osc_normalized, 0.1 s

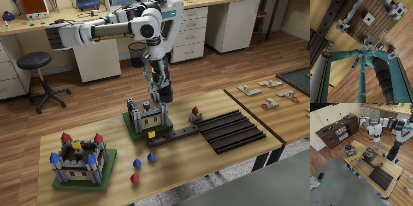R 367 -245 180, 1 7 -100, -100 1 -1, 4, tips 0 -11 199, 5 5 198, -4 5 198. Base. Camera 1082 -665 720, -69 38 -61, 51 86 -4

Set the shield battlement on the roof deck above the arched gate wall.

[-0.035, -0.088, -0.002, 0.000, 0.007, -0.057, 1.00, 0.000, 0.000, 0.000, 0.000, 0.000, 0.000, 0.000, 0.000, 0.000, 0.000, 0.000, 0.000]
